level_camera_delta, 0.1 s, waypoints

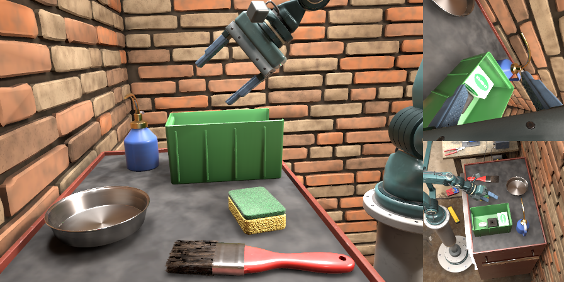R 9 47 631, -76 64 16, -58 -76 29, 82. Camera 254, -1 25 97, 100 4 0

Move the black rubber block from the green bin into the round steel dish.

R522520539446542492500
